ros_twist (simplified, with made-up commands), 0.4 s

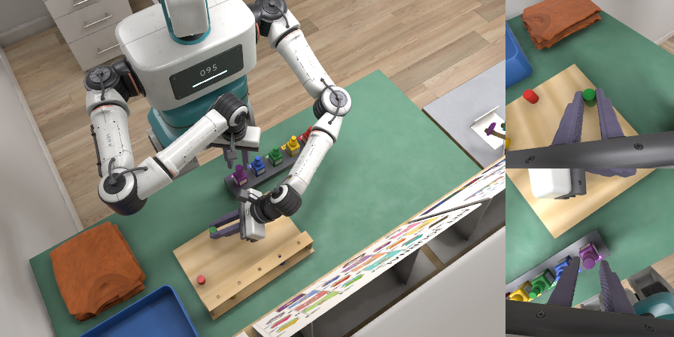R 308 -21 139, 1 0 -100, -63 -78 0, 33. L 421 -165 66, -34 -66 -67, -89 46 -1, 21. Base. Camera 836 -251 1178, -42 22 -88, 51 86 -3

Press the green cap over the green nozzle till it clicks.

right_twist: {linear: {x: 0.001, y: -0.214, z: 0.097}, angular: {x: 0.00, y: 0.00, z: 0.00}}
right_gripper: {position: 0.033}
left_twist: {linear: {x: -0.084, y: 0.221, z: 0.137}, angular: {x: -0.01, y: 0.00, z: -0.02}}
left_gripper: {position: 0.000}
cmd_vel: {linear: {x: 0.000, y: 0.000}, angular: {z: 0.000}}
